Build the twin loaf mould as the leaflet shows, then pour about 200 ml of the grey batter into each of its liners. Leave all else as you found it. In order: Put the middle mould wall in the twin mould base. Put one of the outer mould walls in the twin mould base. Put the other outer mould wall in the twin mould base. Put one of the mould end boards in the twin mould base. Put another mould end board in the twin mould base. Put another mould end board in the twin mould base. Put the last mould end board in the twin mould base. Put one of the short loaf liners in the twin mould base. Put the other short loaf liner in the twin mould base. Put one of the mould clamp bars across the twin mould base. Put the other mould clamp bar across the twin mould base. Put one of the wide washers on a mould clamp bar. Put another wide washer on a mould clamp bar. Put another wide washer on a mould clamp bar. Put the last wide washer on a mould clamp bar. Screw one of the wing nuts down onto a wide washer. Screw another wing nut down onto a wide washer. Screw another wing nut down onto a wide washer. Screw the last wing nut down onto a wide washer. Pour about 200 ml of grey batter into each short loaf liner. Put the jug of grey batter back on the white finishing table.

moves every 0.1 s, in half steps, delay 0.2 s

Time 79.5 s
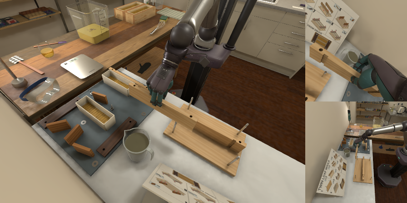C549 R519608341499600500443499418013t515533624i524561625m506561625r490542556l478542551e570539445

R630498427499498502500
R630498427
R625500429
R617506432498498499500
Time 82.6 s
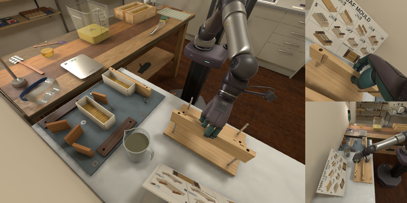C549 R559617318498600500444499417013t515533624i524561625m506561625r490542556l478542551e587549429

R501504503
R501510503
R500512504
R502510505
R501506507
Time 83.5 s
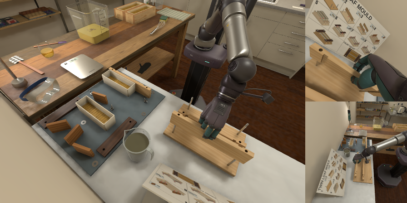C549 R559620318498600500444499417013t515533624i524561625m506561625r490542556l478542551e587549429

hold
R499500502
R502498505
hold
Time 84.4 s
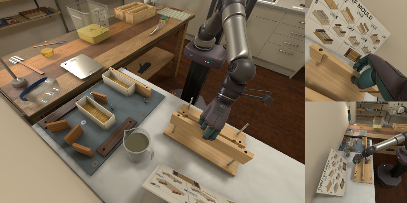C549 R559621318498600500444499417013t515533624i524561625m506561625r490542556l478542551e587550428

R498560504
R501566503
R501566503
R500564504
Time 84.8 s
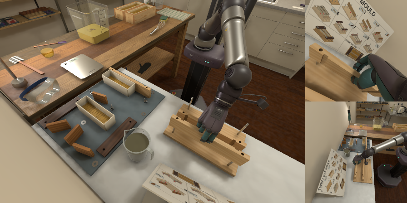C549 R559628318498600500444499417013t515533624i524561625m506561625r490542556l478542551e588552427

R498550504
R500538504
hold
R501508503
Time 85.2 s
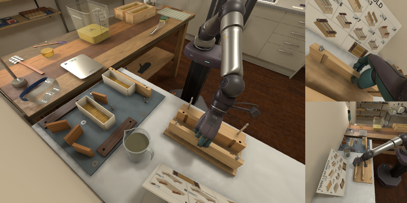C549 R559638318498600501444500417013t515533624i524561625m506561625r490542556l478542551e588555425

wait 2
R499500502t501513496i499494498m500494498
Rt500505499i500498500m500498500
Rt500499500i500501500m500501500
Rt500497500i500503500m500503500
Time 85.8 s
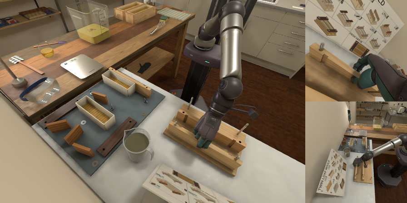C549 R559639318498600500444499417014t515533624i524562625m507562626r490542556l478542551e588555424

Rt500495500i500505500m500505500
Rt500494500i500506500m500505500r500500503l501498502
Rt500496500i500503500r500499504l501497504
Rr500498507l500499504
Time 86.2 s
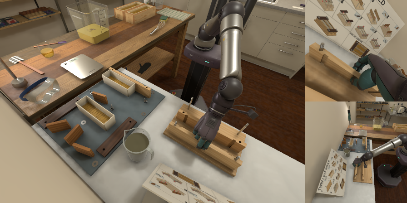C549 R559639318498600500444499417024t515528625i524567625m506566626r490542557l478542551e588555424

Rr500500504l500499503
Rr500500504
Rr500500502l500500502
Rr500500502l500500502
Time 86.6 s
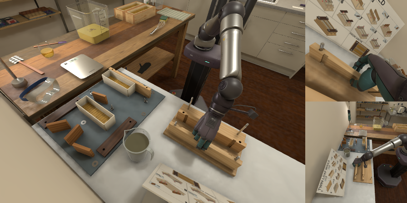C549 R559639318498600500444499417027t515526625i524568625m506568626r490541563l478539556e588555424

Rr500500502
Rl501500502
Rr500499501
R500492504
R498466506
R494434508
R476404522
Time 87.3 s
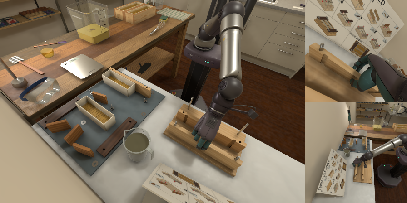C549 R559638318498600501444499417027t515526625i524568625m506568626r490540566l479540559e588555424

R455392540
R426408562
R405434582
R392464593
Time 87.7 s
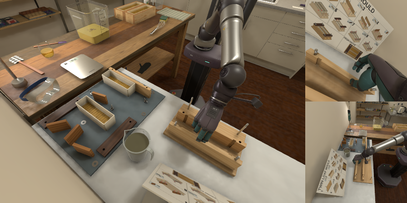C549 R554624322498600500444499417027t515526625i524568625m506568626r490540566l479540559e585547431

R385482599
R382494600498502499500
R381498602
R381498602
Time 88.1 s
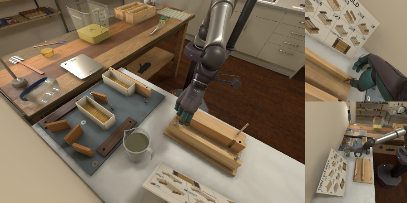C549 R536619337498600500444499417027t515526625i524568625m506568626r490540566l479540559e577539441

R381498602501502498500e434480564
R381498602
R381498602
R381498602
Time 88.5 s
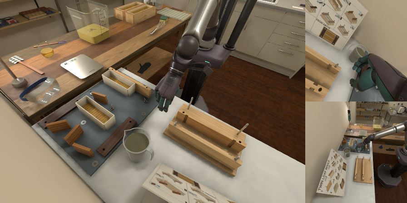C549 R520619350499600500443499418027t515526625i524568625m506568626r490540566l479540559e571536449

R382498600
R382496600
R382498600
R381498602
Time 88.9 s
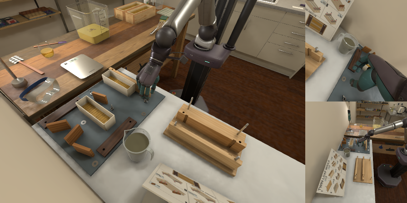C549 R499619368499600500443500418027t515526625i524568625m506568626r490540566l479540559e558535461

R381498602500502500500
R381498602
R382500600
R382502600
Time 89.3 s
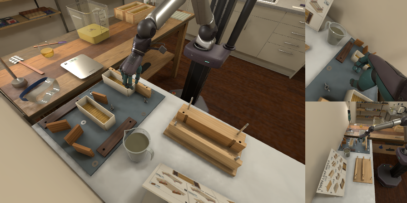C549 R481619383499600500443500418027t515526625i524568625m506568626r490540566l479540559e549536470

R386512597
R400536588498502499500
R421562571
R448576547
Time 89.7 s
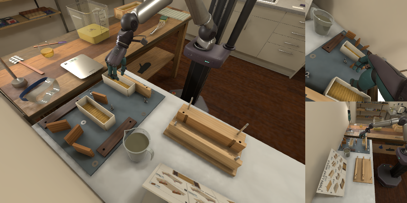C549 R464620396499600500442500418027t515526625i524568625m506568626r490540566l479540559e542540476

R471576527500500500500
R488554512
R498530506
R501512503
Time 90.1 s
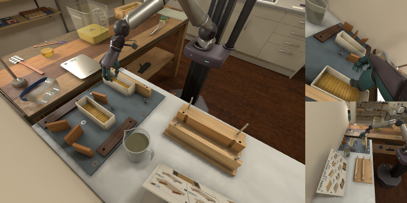C549 R456631404500600500442500419027t515526625i524568625m506568626r490540566l479540559e534547480

hold
hold
hold
hold
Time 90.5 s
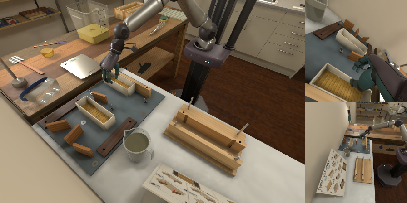C549 R456634404500600500442500419027t515526625i524568625m506568626r490540566l479540559e533548480

hold
R503498499
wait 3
R503518499
R503536499
R504552500500498500500
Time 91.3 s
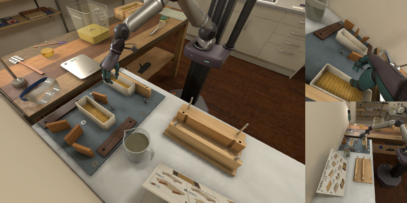C549 R456635404500600500442500419027t515526625i524568625m506568626r490540566l479540559e533549479

R501554498
R496538490
R487522479
R482508471
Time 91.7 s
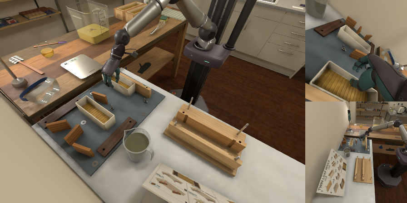C549 R455642403500600500443500418027t515526625i524568625m506568626r490540566l479540559e530552478

R478500465t500501500
R478500465
R477496467t500503499
R485484479
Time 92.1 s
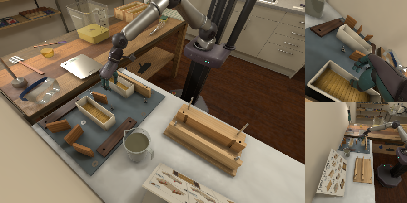C549 R453644399500600500443500418028t515524625i524568625m506568626r490540566l479540559e528555475

R495468491t501504499
R508450506
R525440517
R551450539t500501500
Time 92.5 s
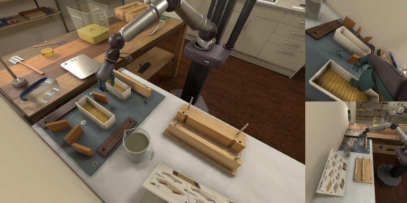C549 R450640396500600500443500418026t515527624i524568625m506568626r490540566l479540559e528557472

R579468561t500499500
R598484578500502500500
R607492581
R598496576
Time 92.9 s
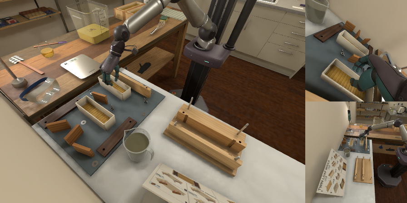C549 R458634401500600500443500418025t515527624i524568625m506568626r490540566l479540559e533549477

R584500563
R556500543
hold
hold
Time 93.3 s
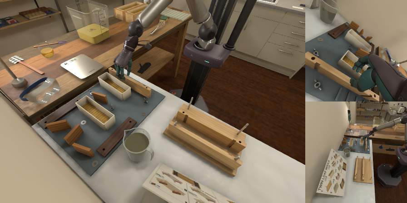C549 R474634413499600500442499419026t515527624i524568625m506568626r490540566l479540559e544536488

hold
hold
hold
R502512501t500498500i500502500m500502499
R502526501
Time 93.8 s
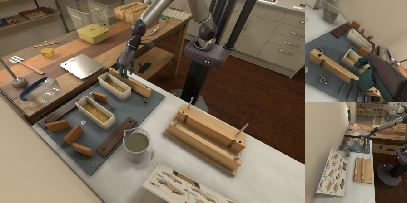C549 R475634414500600500442500419026t515527624i524568625m506568626r490540566l479540559e544535489

R502542501m500501500
R502546501
R502536501
hold
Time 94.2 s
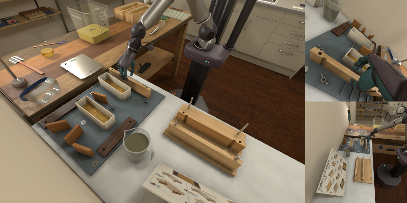C549 R475639414500600500442500418029t515525624i524569625m507569625r490540566l479540559e542537488

hold
hold
hold
Rt500504500i500496500m500495500
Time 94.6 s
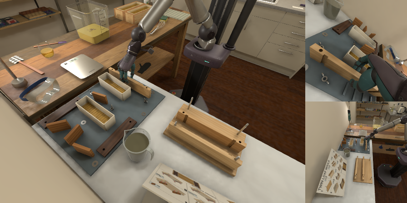C549 R475642414500600500442500418029t515525624i524570625m507569625r490540566l479540559e541538488

hold
Ri500495500m500495500
Rt500503501i500495500m500495500
Ri500495500m500495500
Rt500503500i500495500m500499500
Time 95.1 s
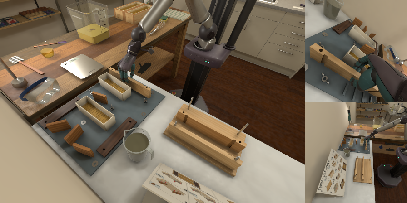C549 R475642414500600500442500418020t515529624i524565625m506564625r490540566l479540559e541538488

Rt500505500i500495500
Rt500502499i500499499m500498499
Rt500508497i499497498m500495498r500500499
Rt501515495i498494497m499492497r500500497l500500497
R501496503t502518495i498492498m499492497
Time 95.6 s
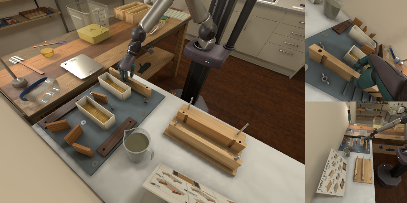C549 R475642414500600500442500419015t515530625i524561625m507561625r490540566l479540559e541538488

R501486503t502517495r500500497
R501472503m500492497r500500497l501501498
R502448501l501501498
R502424501t501516495i499491497r500500497l501501498
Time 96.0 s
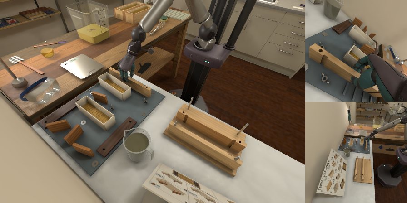C549 R475641415500600500442500418013t515532624i523561625m506560625r490540562l479540556e541538488

R502404501l500500498
R502390501r500501497l500500498
R502386501
R502386501r500501498l500501498
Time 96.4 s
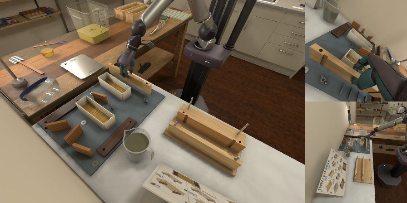C549 R475632414500600500442500419013t515532624i524560625m507560625r490540560l479541554e545535489

R502398501e533478509
R502414501
R501442503r499501499
hold
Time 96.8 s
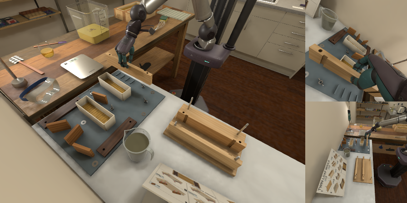C549 R475613414500600500442500418013t515532624i524560625m507560625r490541557l478542551e553529491

hold
hold
hold
hold
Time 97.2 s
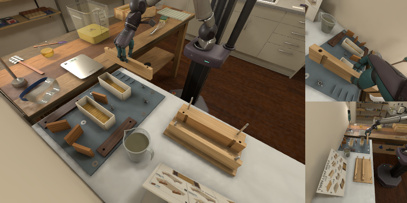C549 R475608414500600500442500418013t515532624i524560625m507560625r490542556l478542551e554529491

B503499500
B512496500
B524492500
B537487500
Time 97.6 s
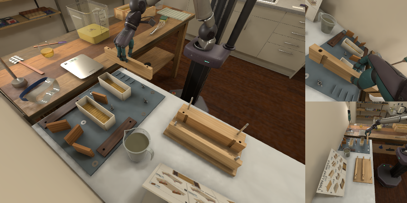C549 R474608414500600500442500418013t515532624i524560625m507560625r490542556l478542551e554529491

B547484501
B555482501
B559481500
B560480500
